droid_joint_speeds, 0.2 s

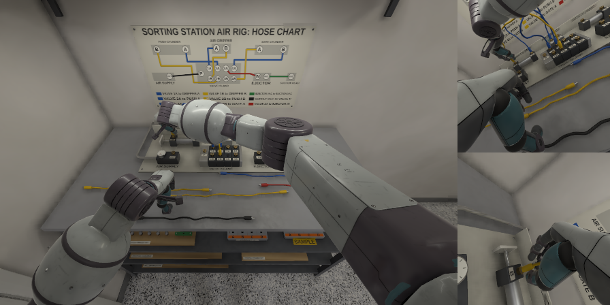R joints 81 -4 -90 57 32 -45 30, 854 288 96, 39 -14 -91, 67 71 19, 15, tips 21 39 153, 33 81 154, 9 69 154. L joints 8 34 -17 140 10 -93 40, 467 209 88, 5 0 -100, -99 -9 -5, 35, tips 23 -20 140, 23 -96 142, 9 -54 93. Torso joints 562. Base. Head 0 45. Camera 118 0 665, 71 0 -71, 0 -100 0

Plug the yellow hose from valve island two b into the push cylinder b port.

[0.00, 0.00, 0.00, 0.00, 0.00, 0.00, 0.00, 0.88, 0.000, 0.000, 0.000, 0.000, 0.005, 0.000, 0.000, -0.012, 0.000, 0.00, 0.00, 0.00, 0.00, 0.00, 0.00, 0.00, 0.71, 0.000, 0.000, 0.000, 0.000, 0.000, 0.000, 0.000, 0.000, 0.000, 0.000, 0.000, 0.000, 0.00, 0.00, 0.00]
